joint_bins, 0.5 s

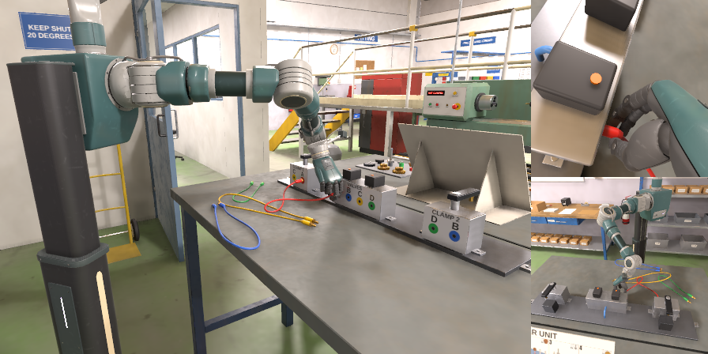R joints 91 73 -120 79 -103 73 -24, 458 -551 52, 35 5 -94, -72 -63 -30, 5, tips 13 37 123, 24 58 125, 6 57 124, -10 42 56, -22 41 51. Torso joints 805. Base. Camera -663 -705 415, 91 32 -26, 33 -95 -2

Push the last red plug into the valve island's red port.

129 131 128 135 125 129 132 0 128 128 128 128 128 128 128 128 128 128 128 128 128 128 128 128 128 128 128
